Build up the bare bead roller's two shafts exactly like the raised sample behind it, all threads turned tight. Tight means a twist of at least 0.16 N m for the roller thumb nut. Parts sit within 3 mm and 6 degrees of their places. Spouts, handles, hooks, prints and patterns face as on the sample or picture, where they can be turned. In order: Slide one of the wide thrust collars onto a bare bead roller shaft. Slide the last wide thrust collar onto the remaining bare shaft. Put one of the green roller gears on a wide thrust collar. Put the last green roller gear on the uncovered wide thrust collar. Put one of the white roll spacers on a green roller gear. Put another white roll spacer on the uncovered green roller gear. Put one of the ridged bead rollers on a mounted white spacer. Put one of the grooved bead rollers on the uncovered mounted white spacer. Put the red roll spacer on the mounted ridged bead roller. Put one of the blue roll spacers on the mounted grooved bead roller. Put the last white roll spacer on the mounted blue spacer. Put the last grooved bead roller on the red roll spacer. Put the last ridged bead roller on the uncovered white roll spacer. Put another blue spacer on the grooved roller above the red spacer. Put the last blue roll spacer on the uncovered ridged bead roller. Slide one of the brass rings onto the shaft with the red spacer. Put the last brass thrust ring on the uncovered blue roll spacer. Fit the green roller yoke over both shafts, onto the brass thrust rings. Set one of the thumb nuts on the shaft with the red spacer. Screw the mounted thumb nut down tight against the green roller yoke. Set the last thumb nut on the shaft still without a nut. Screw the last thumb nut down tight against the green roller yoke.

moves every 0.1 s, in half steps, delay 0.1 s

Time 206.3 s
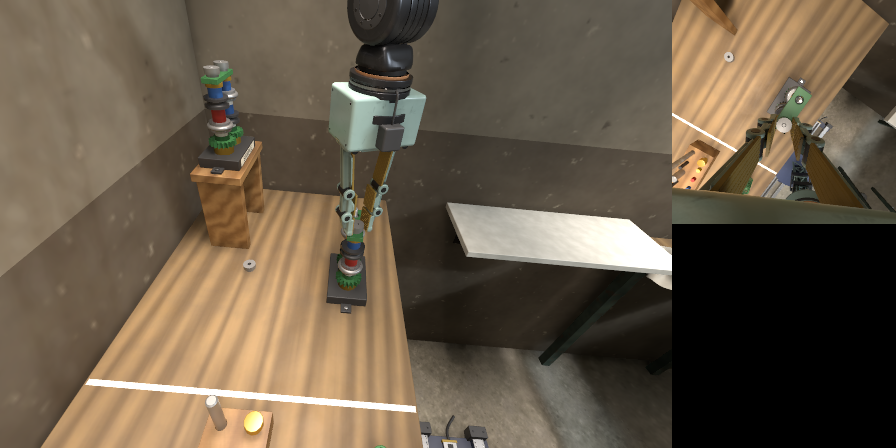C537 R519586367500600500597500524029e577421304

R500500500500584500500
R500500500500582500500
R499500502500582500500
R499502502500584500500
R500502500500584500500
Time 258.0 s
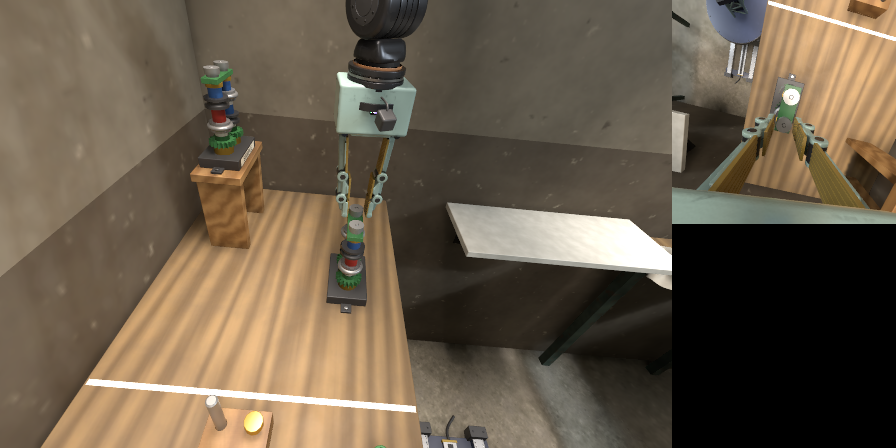C537 R520587381501600500402501479037e576425312

R500500500500452500500
R500500500500476500500
hold
hold
R500500500500502500477
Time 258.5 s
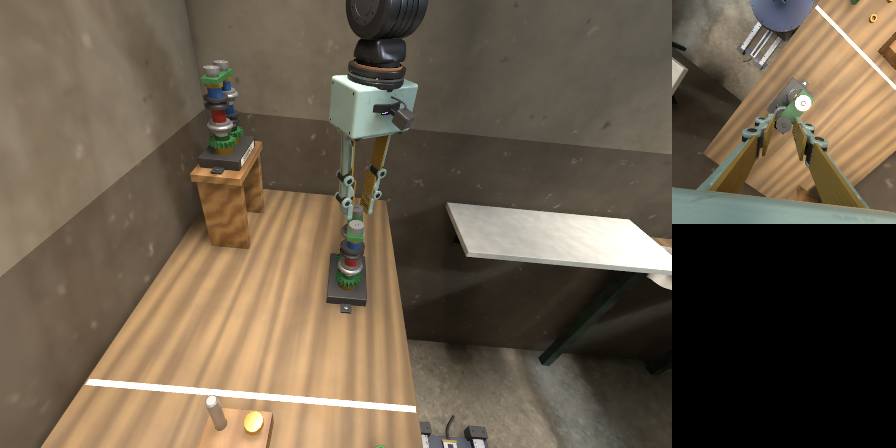C537 R520586381500600500413501451037e577425312

hold
hold
hold
R500500500499508502500
R500500500499528502500
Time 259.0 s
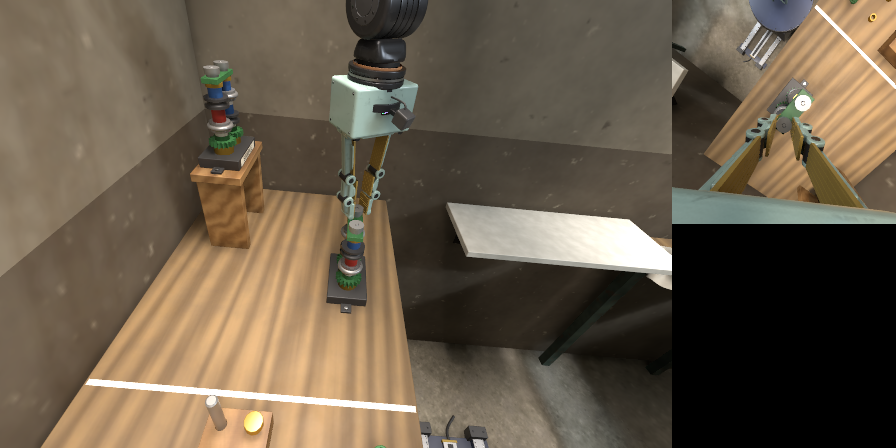C537 R520586381500600500412501452028e577425312

R500500500500550500500
R500500500500568500500
R500500500500578500500
R500500500500582500500
R500500500500582500500
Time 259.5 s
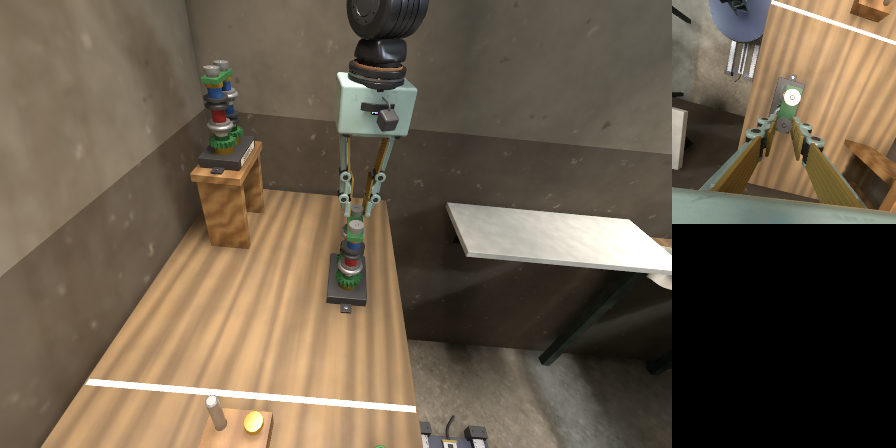C537 R520586381500600500400500506028e577425312

R500500500500584500500
R500500500500584500500
R500500500500582500500
R500500500500582500500
R500500500500584500500
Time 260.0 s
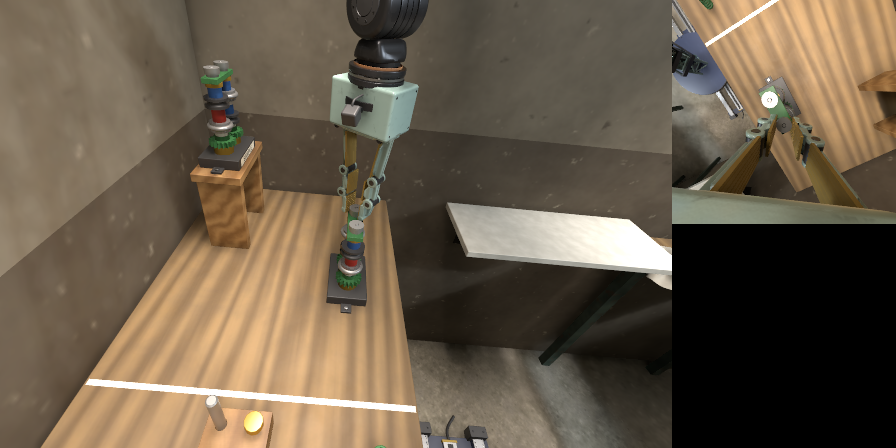C537 R520586381500600500432500574028e577425312

R500500500500584500500
R500500500500582500500
R500500500500582500500
R500500500500584500500
R500500500500584500500
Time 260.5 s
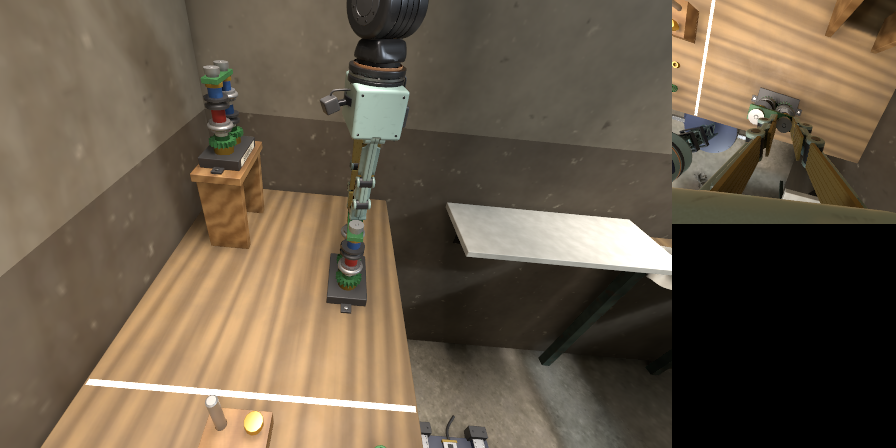C537 R520587381500600500504500600028e577425312

R500500500500582500500
R500500500500582500500
R500500500500584500500
R500500500500584500500
R500500500500582500500
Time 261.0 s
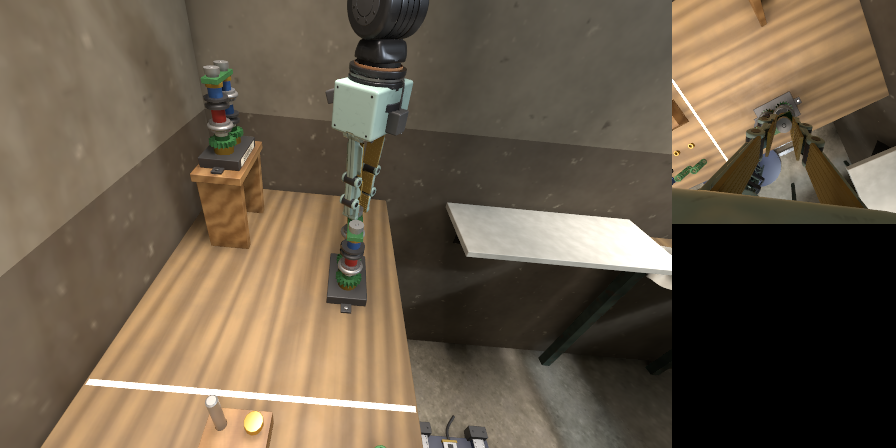C537 R520587381500600500573500569028e577425312

R500500500500582500500
R500500500500584500500
R500500500500584500500
R500500500500584500500
R500500500500582500500
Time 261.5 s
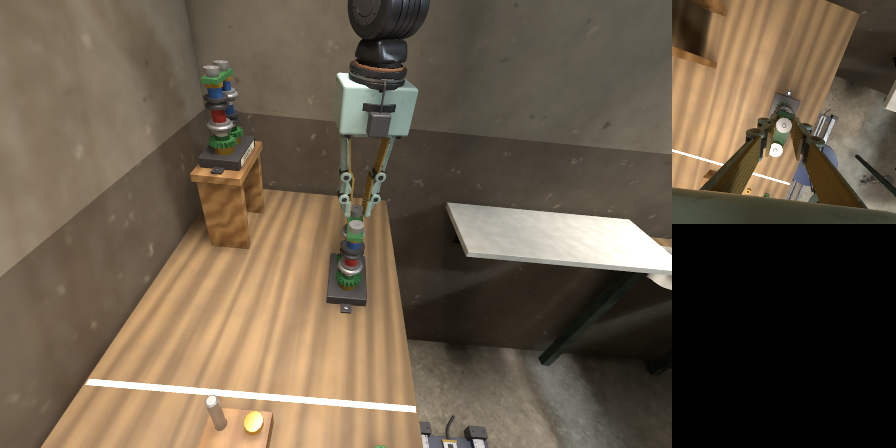C537 R520587381500600500600500498028e577425312

R500500500500582500500
R500500500500584500500
R500500500500584500500
R500500500500582500500
R500500500500582500500
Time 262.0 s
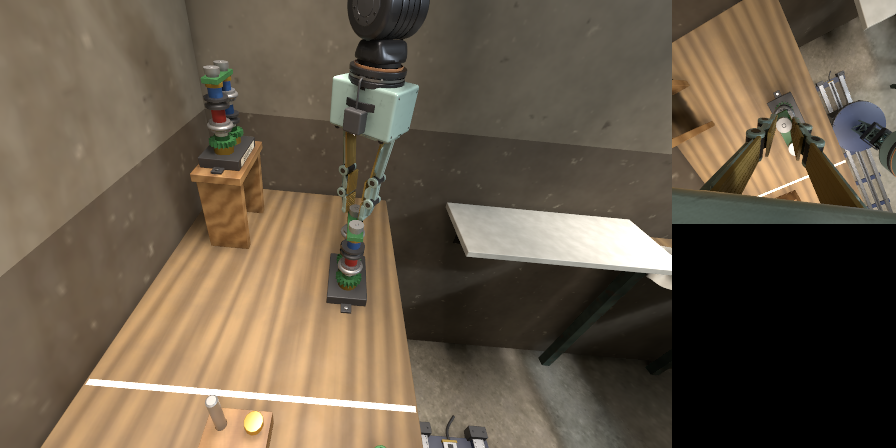C537 R520587381500600500570500429028e577425312

R500500500500584500500
R500502500500584500500
R500502500500582500500
R500502500500582500500
R500502500500584500500
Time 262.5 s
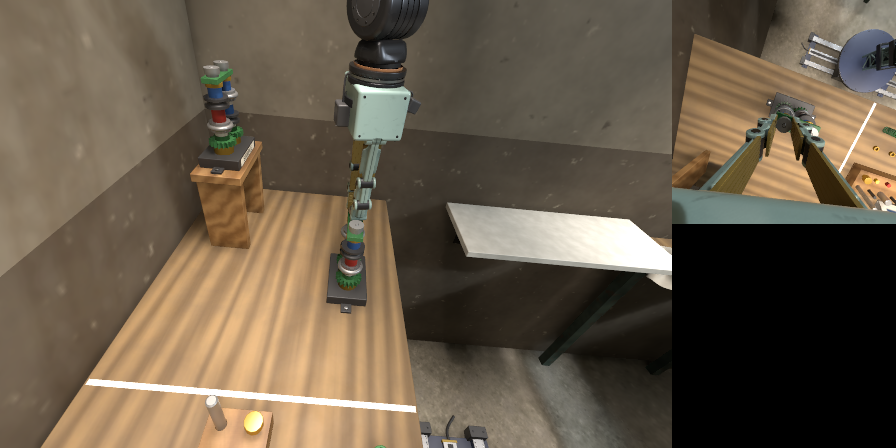C537 R520587381500600500501500400028e577425312

R500502500500584500500
R500502500500574500500
R500502500500562500500
R500502500500542500500
hold
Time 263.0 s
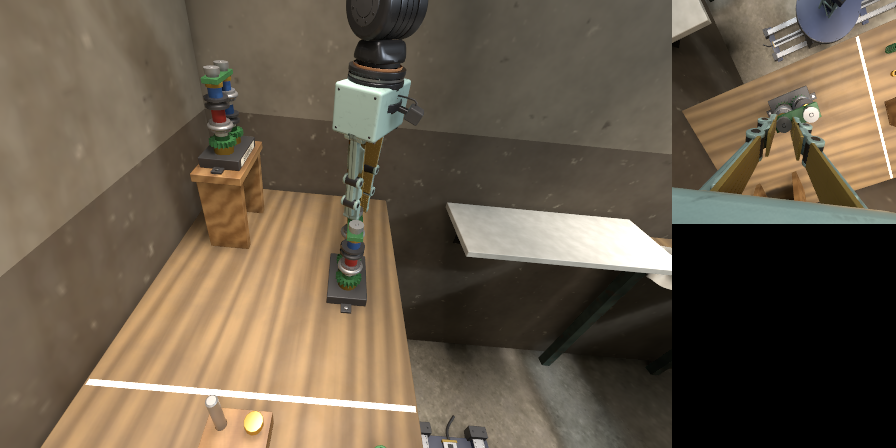C537 R520587381500600500438500421028e576425312

hold
R500500500500500500510
R500500500500500500508
hold
R500500500
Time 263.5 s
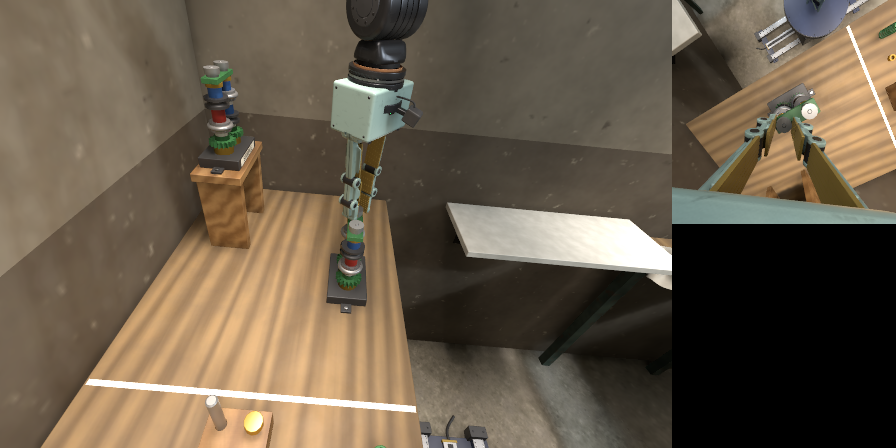C537 R520587381500600500435500424037e576425312

hold
R500500500500486500500
R500500500500464500500
R500500500500444500500
R500500500500428500500
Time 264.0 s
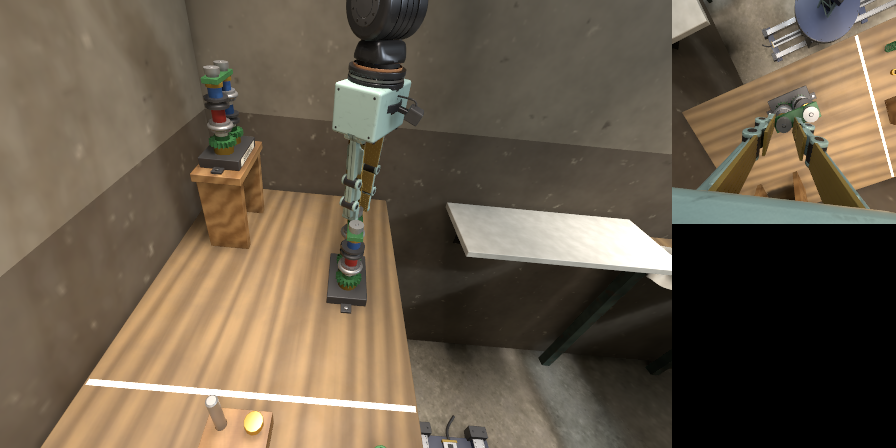C537 R520587381500600500455500411037e576425312

R500500500500420500500
R500500500500416500500
R500500500500416500500
R500500500500418500500
R500500500500418500500
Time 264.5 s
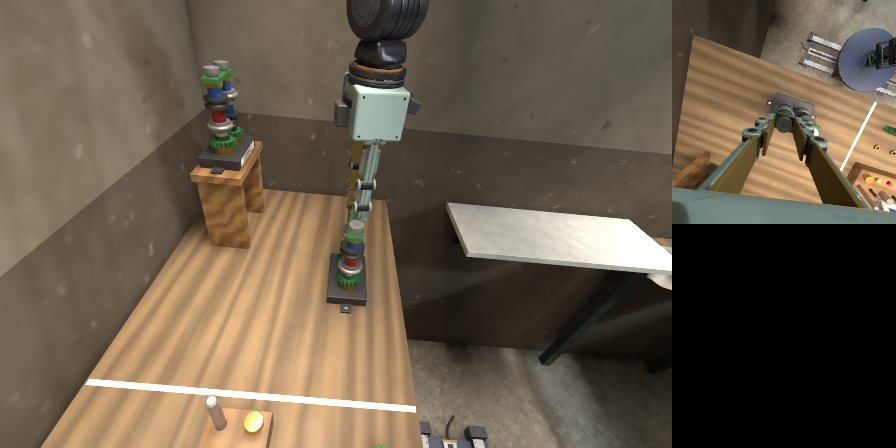C537 R520587381500600500529500404037e577425312

R500500500500418500500
R500500500500416500500
R500500500500416500500
R500500500500418500500
R502500501500418500500
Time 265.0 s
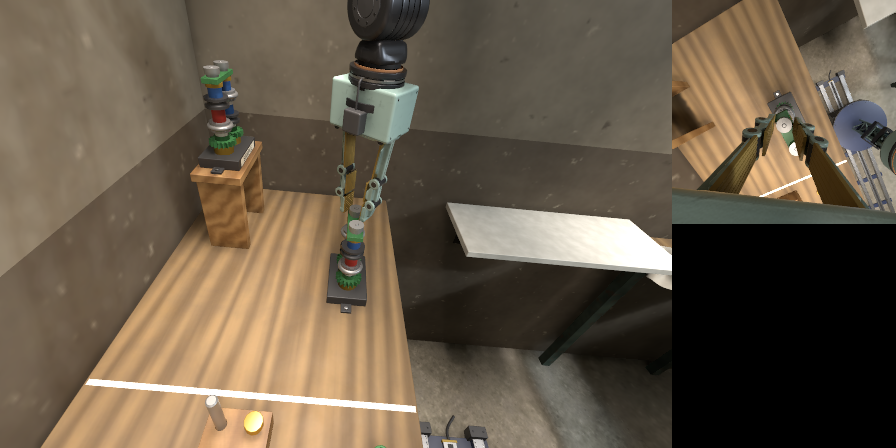C537 R520587381500600500588501452037e577425312

R500500500500418500500
R500500500500418500500
R500500500500418500500
R500500500500416500500
R500500500501418498500
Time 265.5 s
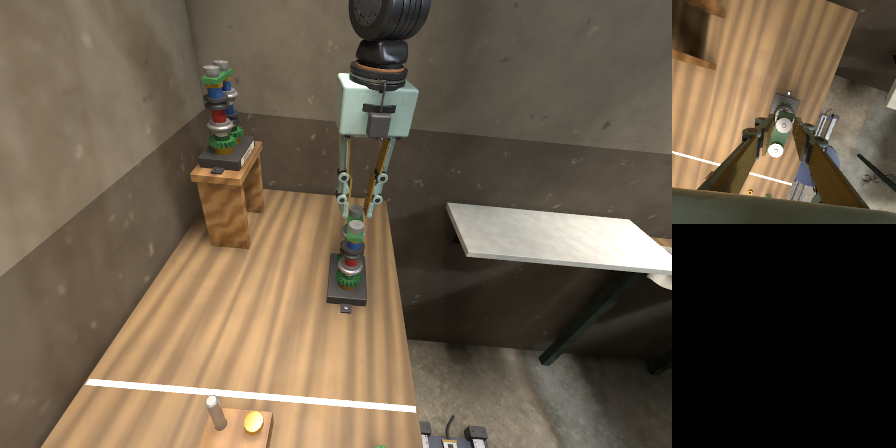C537 R520587381499600500596501527037e577425312

R500500500501428498500
R500500500500442500500
R500500500500464500500
R500500500500486500500
hold
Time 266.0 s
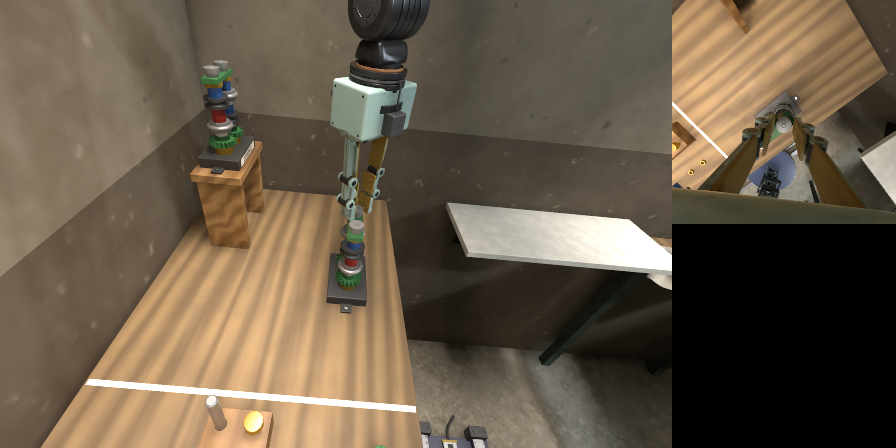C537 R520587381500600500575500566037e577425312

R500500500500502500477
R500500500
hold
hold
hold
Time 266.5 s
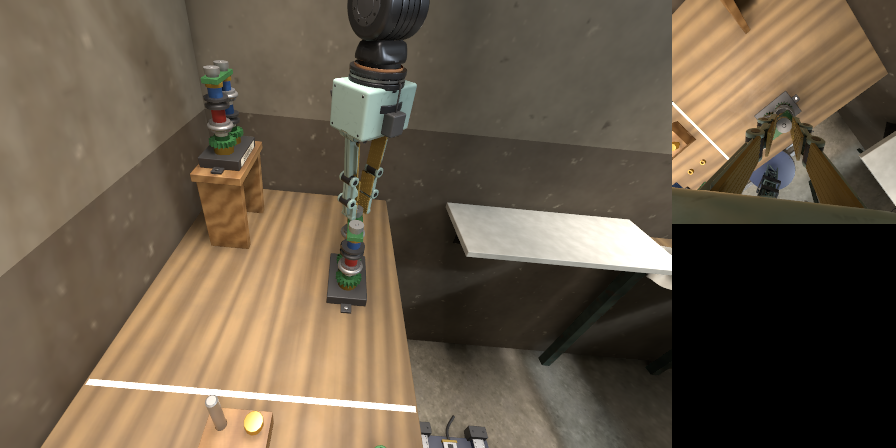C537 R520587381500600500576500566029e577425312

hold
hold
R500500500500514500500
R500500500500536500500
R500500500500556500500
R500500500500570500500
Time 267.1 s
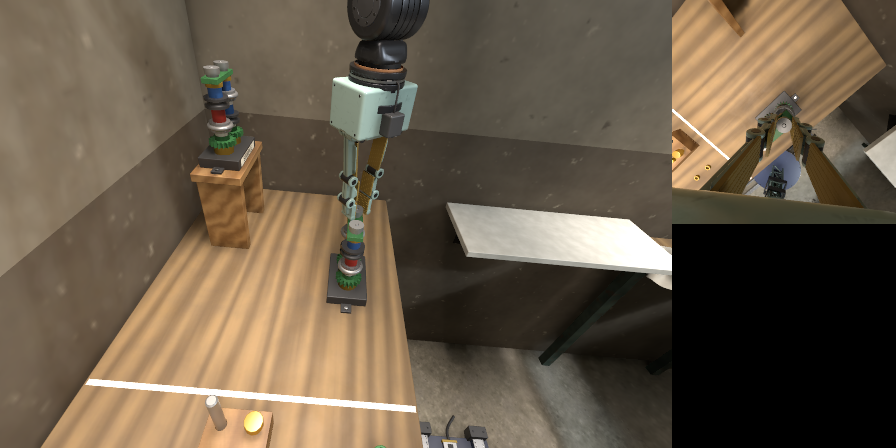C537 R520587381500600500586500551028e577425312

R500500500500576500500
R500500500500578500500
R500500500500578500500
R500500500500578500500
R500500500500578500500
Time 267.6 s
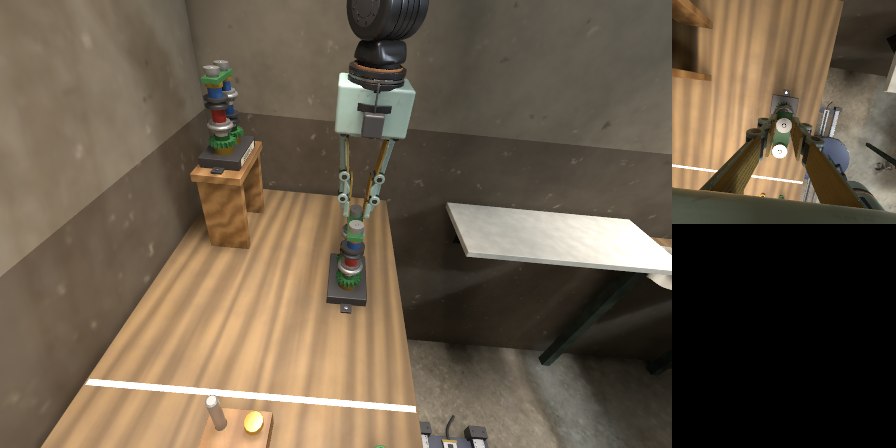C537 R520587381500600500599500483028e577425312

R500500500500578500500
R500500500500578500500
R500500500500578500500
R500500500500578500500
R500500500500578500500
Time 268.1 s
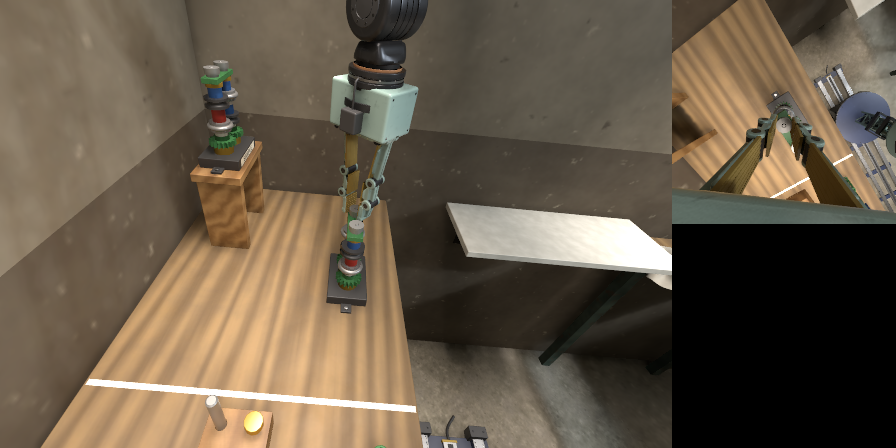C537 R520587381500600500562500422027e576425312

R500498500500570500500
R500498500500556500500
R500498500502534501500
R500498500502516501500
R500498500500506500500
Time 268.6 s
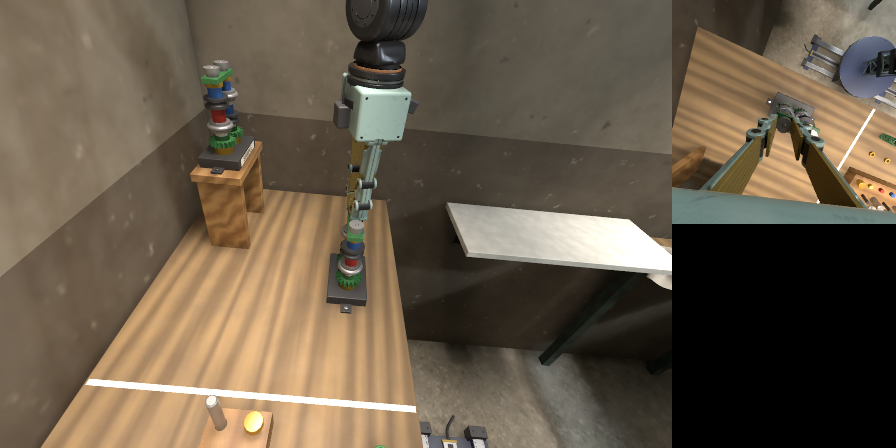C537 R520587381500600501520501402028e576425312

hold
R500498500500504500500
R500498500500514500500
R500498500500526500500
R502498501500538500500
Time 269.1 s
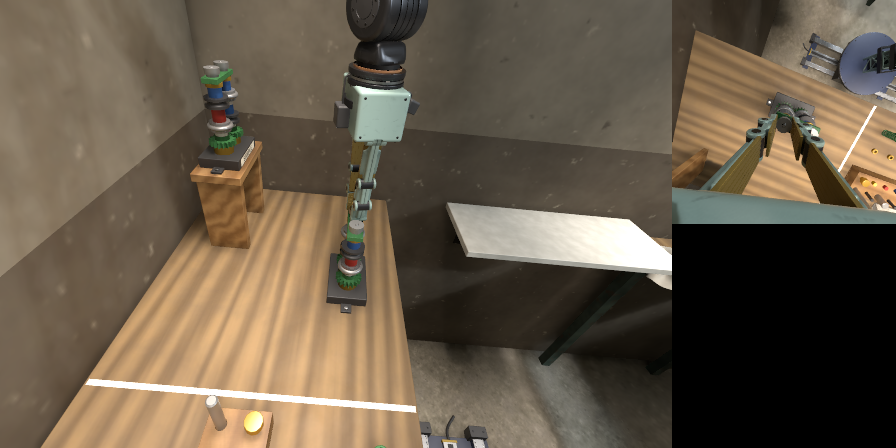C537 R520587381500600500514500401028e576425312

R500498500500548500500
R500498500500552500500
R500498500500552500500
R500498500502550501500
R500498500500550500500
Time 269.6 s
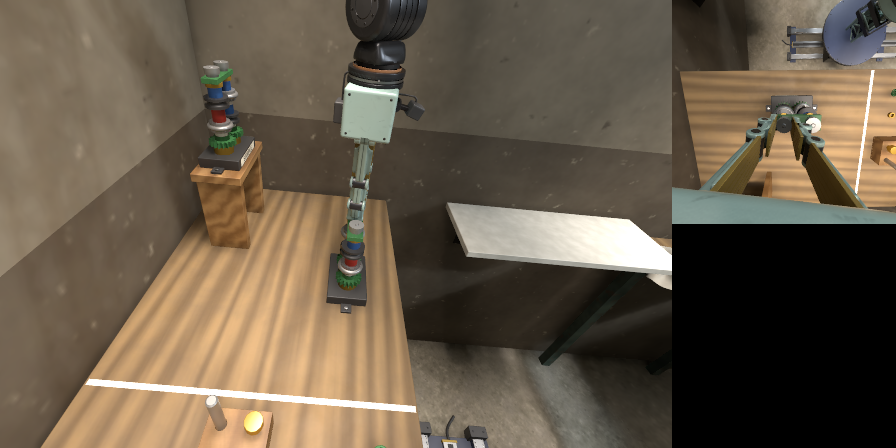C537 R520587381500600500471500404028e576425312

R500498500500542500500
R500498500500536500500
R500498500502526501500
hold
hold
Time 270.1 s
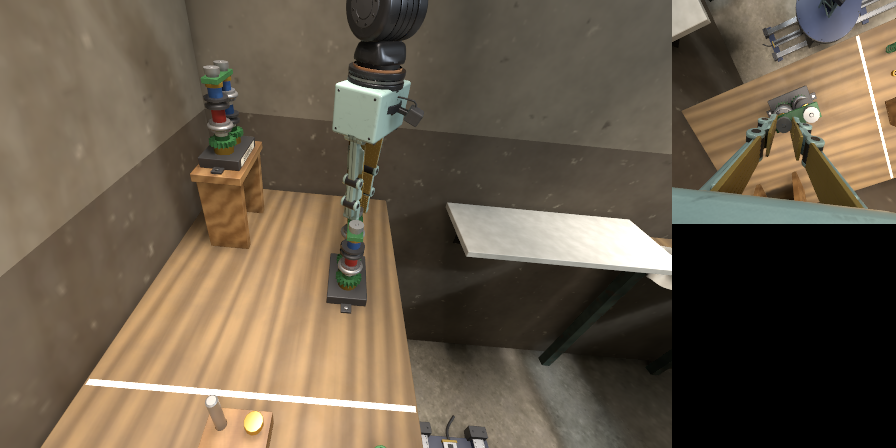C537 R520587381500600500445500417028e576425312

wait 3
R502496501
hold
hold
R502494501500504500513
R502492501
R502480501
R501470498
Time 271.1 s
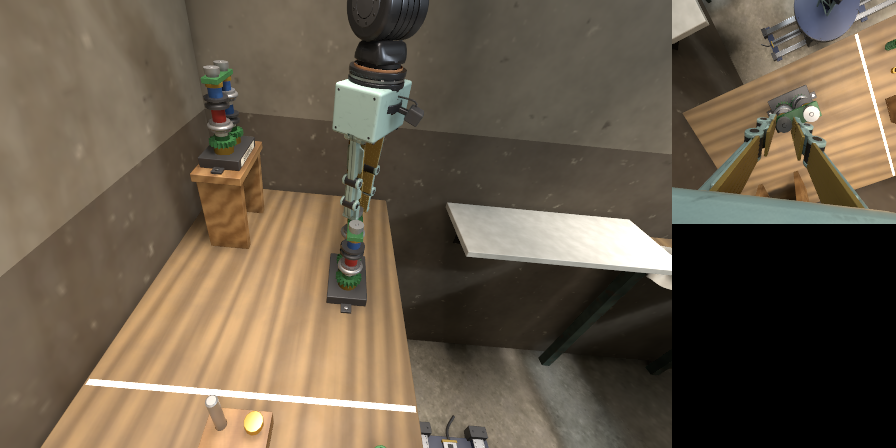C537 R520586381500600500444500417041e577424311

R505446499
R517426498498500499529
R543426497
R567442497
R584456496
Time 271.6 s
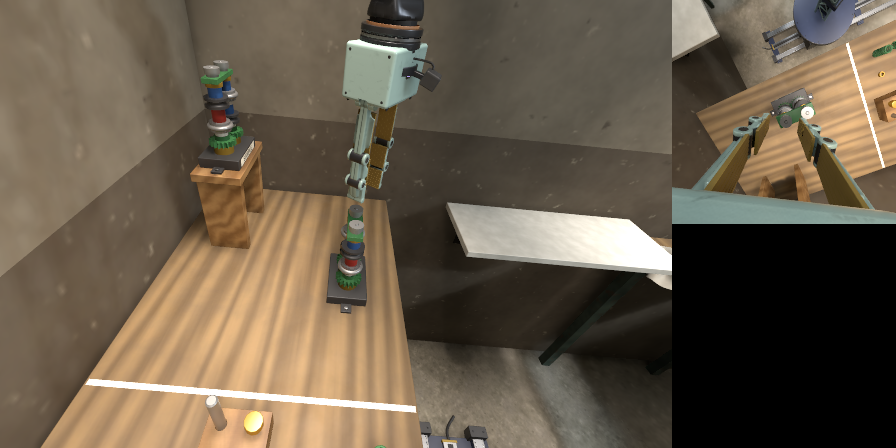C537 R526570380500600500443500418070e587417303

R589462494
R589466494
R584468496
R567476497
R542486499
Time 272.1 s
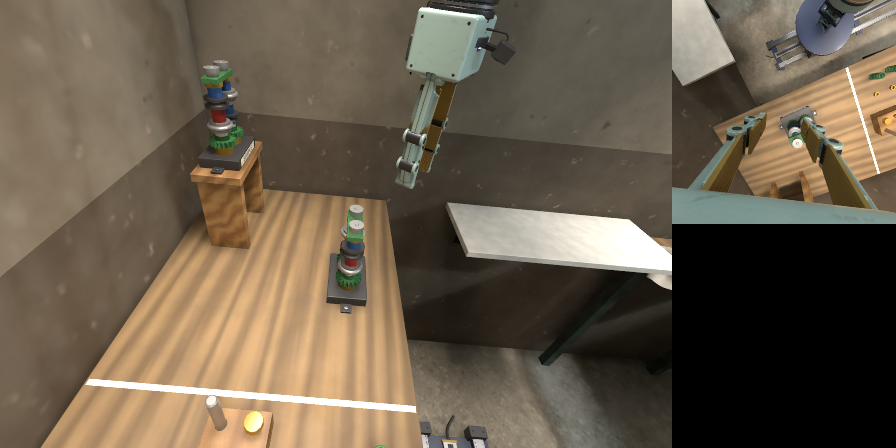C537 R548560379498600500443499418070e602409295

R519496499
hold
hold
R500500500
hold
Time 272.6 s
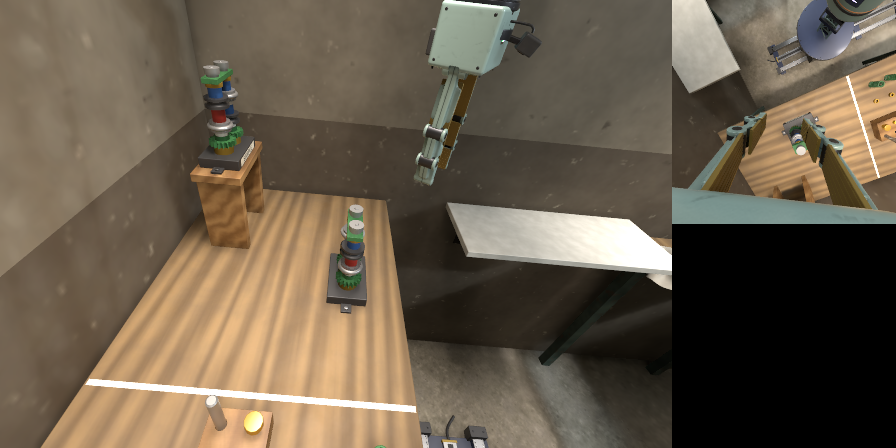C537 R552559379500600500443500418070e603409295

hold
R500502500
hold
R498502499
hold
hold
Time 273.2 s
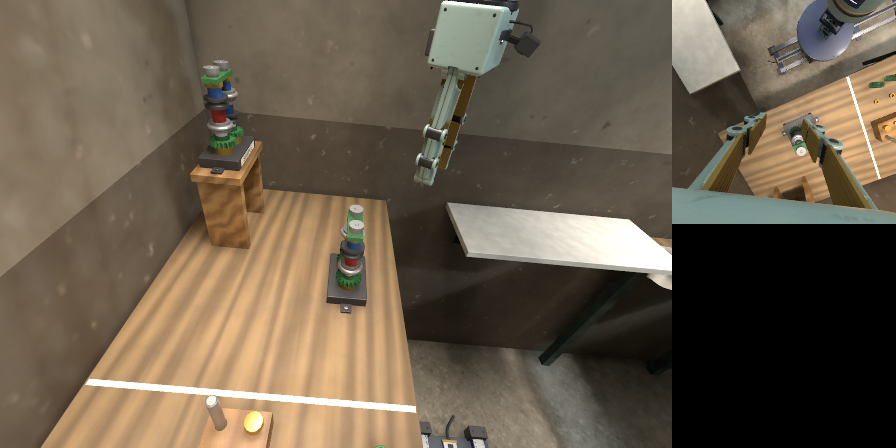C537 R552559379500600500443500418070e603409295

hold
hold
hold
hold
hold
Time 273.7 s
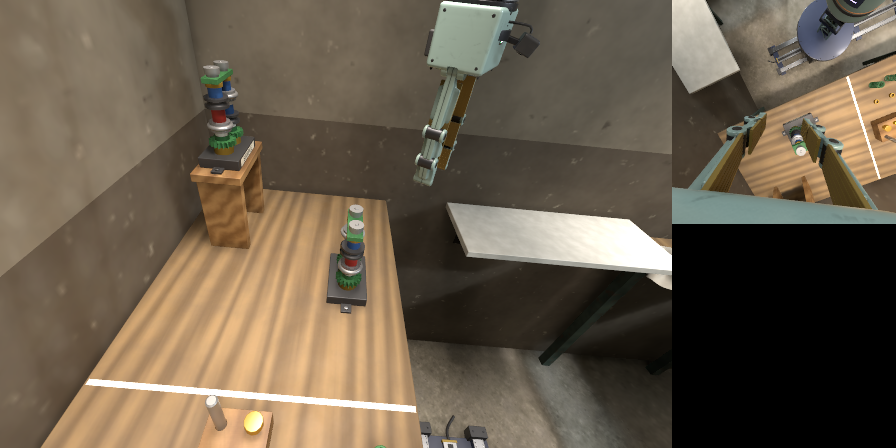C537 R552559379500600500443500418070e603409295

hold
hold
hold
hold
hold
